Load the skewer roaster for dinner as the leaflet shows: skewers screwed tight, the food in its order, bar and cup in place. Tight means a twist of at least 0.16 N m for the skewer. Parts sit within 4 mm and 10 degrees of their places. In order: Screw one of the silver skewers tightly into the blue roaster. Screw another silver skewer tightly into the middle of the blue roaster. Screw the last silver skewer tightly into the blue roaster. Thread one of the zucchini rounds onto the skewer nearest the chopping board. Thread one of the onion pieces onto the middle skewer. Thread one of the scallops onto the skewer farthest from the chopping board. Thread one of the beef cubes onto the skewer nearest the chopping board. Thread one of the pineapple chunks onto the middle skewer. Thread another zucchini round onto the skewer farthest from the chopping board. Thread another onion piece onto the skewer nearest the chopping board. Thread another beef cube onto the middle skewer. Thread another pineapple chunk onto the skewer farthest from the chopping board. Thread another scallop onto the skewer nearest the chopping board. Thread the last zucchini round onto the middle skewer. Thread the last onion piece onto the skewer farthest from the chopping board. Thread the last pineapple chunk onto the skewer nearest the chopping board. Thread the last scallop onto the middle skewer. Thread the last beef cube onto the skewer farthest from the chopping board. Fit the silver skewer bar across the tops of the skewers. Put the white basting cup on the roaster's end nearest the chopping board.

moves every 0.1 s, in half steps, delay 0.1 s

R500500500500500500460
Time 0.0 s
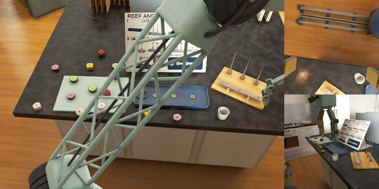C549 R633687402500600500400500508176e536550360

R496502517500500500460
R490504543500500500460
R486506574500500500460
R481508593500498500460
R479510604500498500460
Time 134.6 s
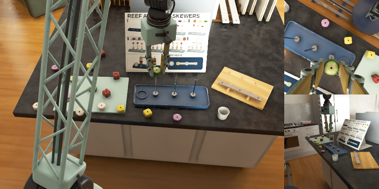C549 R516704465501600497405500470040e479537391

hold
hold
hold
R500516500
R500534500
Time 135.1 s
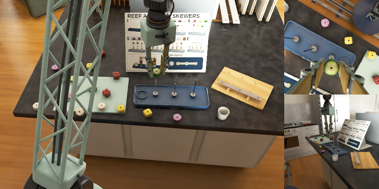C549 R516705465501600497405500470040e479537392

R501558502
R500574500
R500582500
R500580500
R500578500
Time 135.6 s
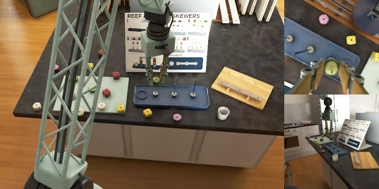C549 R516721465501600496405500470040e484544402

R502574499
R502558499
R500536500
R500516500
hold
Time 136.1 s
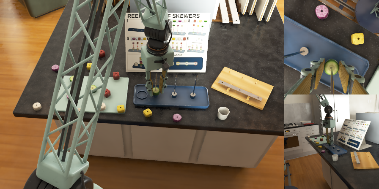C549 R516737465501600497405500470040e489553412

hold
R500502500500500500517
hold
hold
hold
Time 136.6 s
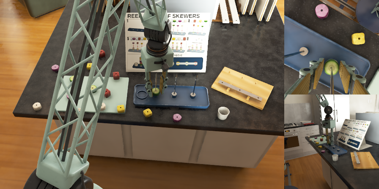C549 R516738465501600497405500470051e489553413

hold
hold
R501488497
R501468491500502500500
R499460468500506500500
R499472435502514499500
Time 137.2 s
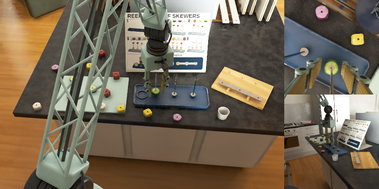C549 R517736464501600497404500471058e488551410

R504486412503520501500
R512488406503522501500
R530488413500522500500
R553488425498524501500
R574490444498524501500
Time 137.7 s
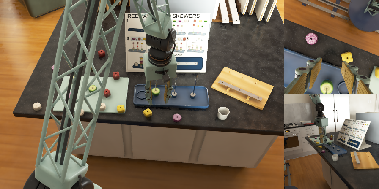C549 R519730443501600500401501487058e490542395

R588494461498522501500
R580502474498518501500
R562514482497510499500
R535518490
R514510498498502496500
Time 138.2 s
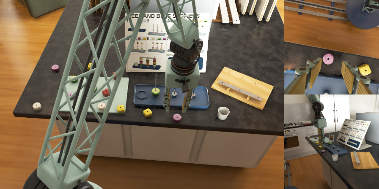C549 R538730433499600501400499504058e502543388

hold
R501500502
hold
hold
R500518500
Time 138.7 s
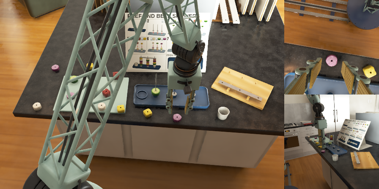C549 R540731433500600500400500505058e503544389

R500538500
R500554500
R500552500
R500544500
R500530500
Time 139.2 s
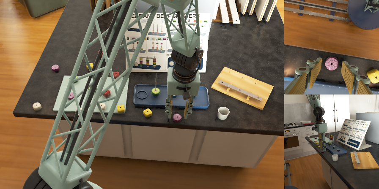C549 R540741433500600500400500505058e508549395

R499514498
hold
hold
R500500500
R500500500500500500477
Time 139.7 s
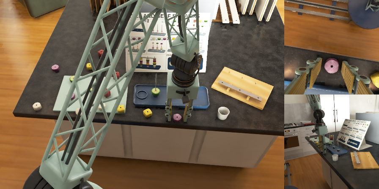C549 R540745432500600500400500505058e510552397

hold
hold
hold
hold
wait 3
R499472503
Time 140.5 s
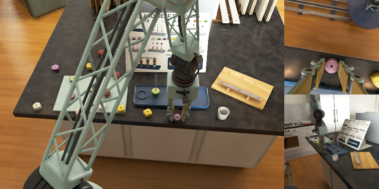C549 R540745432500600500400500505038e510552397

R499442509
R498416525
R499410544
R498406555
R496404558
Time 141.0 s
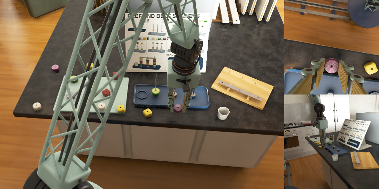C549 R540730437501600501400501505038e501544390

R496408558
R497408560
R499416568
R496430573
R496464571
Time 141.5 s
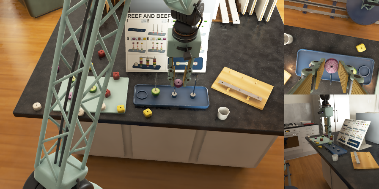C549 R539705453501600500400501505038e490537385

R496498556
R499514533
hold
R501500502
hold
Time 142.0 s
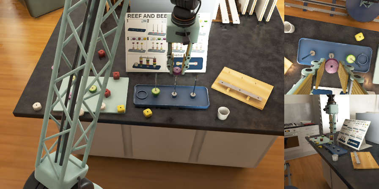C549 R538702465500600499400500505038e490540390

R500500500
hold
R500508500
R502524499
R501544497
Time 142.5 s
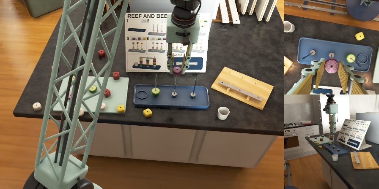C549 R538702465500600500400500505038e490539390

R501564497
R500580500
R500594500
R500598500
R500596500
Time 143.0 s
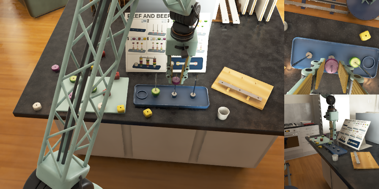C549 R538720464500600500400500505038e496547399

R500580500
R500556500
R500532500
R500512500
hold
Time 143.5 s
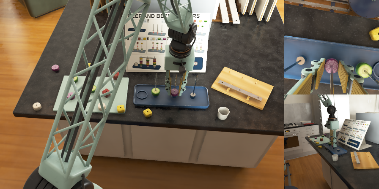C549 R539738465500600500400500505038e503556409

hold
R500502500498498501515
hold
R500502500500500500500
hold
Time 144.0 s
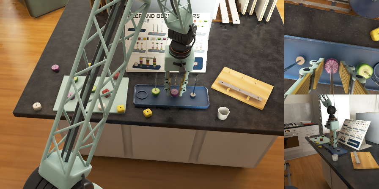C549 R539739464500600500400500504051e503556409

R499496498
R492478492
R482460479
R461462456
R441476434
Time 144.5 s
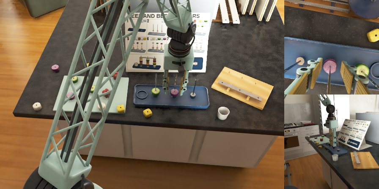C549 R537734462500600500400500505053e500553406

R430484421
R429482419
R431484419
R429484419
R425482426
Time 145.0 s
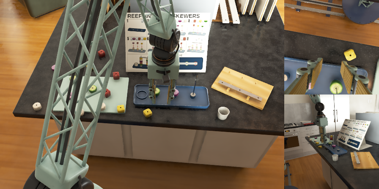C549 R520729443501600501400501505053e489541393

R420482434
R409482454
R401482477
R398482505
R397482524
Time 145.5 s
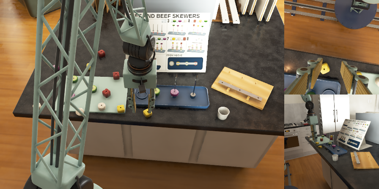C549 R500725429502600502400502505053e475532383

R402484540
R402484546
R402484546
R401490544
R406512544
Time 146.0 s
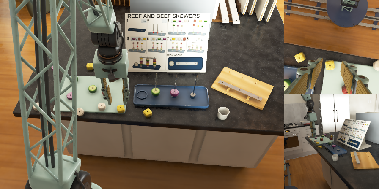C549 R474720437503600500400503505053e458530384

R415532541
R443548529
R470550515
R489534505
hold
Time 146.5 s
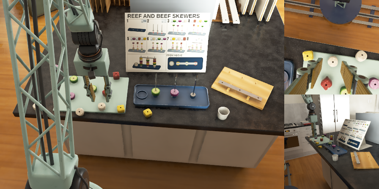C549 R453728446502600499400502505053e449536397

hold
hold
hold
hold
R501518502
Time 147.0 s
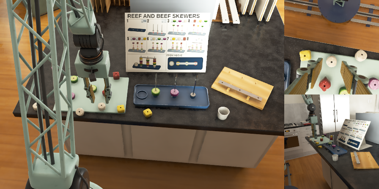C549 R453729446500600500400500505053e450537398

R501538502
R500552504
R499552503
R500544500
R500530500
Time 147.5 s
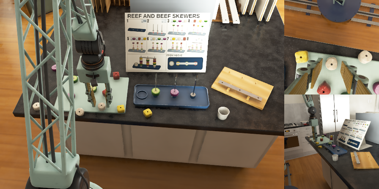C549 R453739447500600500400500505053e450543408

R499514498
hold
hold
hold
R501500502500500500478
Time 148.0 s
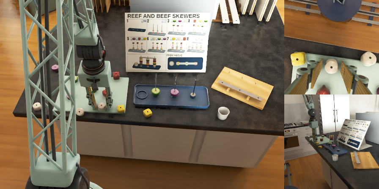C549 R453743446500600500400500505053e451545412

hold
hold
hold
hold
hold
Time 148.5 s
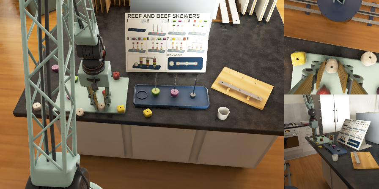C549 R453743447500600500400500505035e451545412

hold
hold
R504474500
R514446503
R541432504
R570438511
